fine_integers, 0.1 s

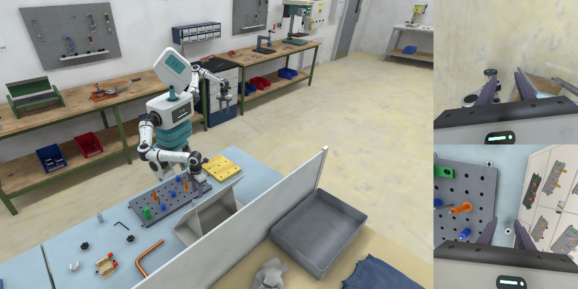R 557 -372 99, 0 0 -100, 96 -27 0, 48. L 202 470 183, 0 0 -100, 98 17 0, 50. Base. Camera 1253 -1160 1147, -47 68 -56, 83 56 -2
55674,-37157,9906,25002,18986,-70,4772,20155,46986,18314,20191,24040,2,5001,0,0,0

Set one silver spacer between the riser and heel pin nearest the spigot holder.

55963,-40286,9906,25045,19008,99,4772,20131,46986,18308,20191,24042,4,5001,-1,-3,2
